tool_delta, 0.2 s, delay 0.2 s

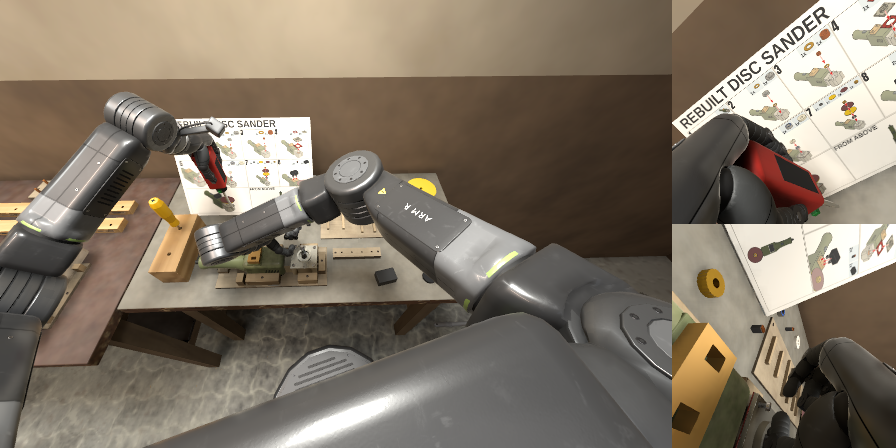R -103 557 338, 66 75 -5, 14 -5 99, 7, tips 18 31 106, 18 62 108, 7 43 74, -10 41 66, -21 39 60. L -307 409 463, 0 100 0, 11 0 -99, 36, tips 15 -21 124, 20 -72 126, 5 -71 125, -12 -70 120, -28 -67 109. Base. Head -17 53. Camera 640, 0 81 59, 100 0 0

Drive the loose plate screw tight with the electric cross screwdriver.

R508499512500500500499t500500500i500500500m500500500r500500500l500500500 L500500499500500500485t501463487i500520494m500510497r501507498 B500500500
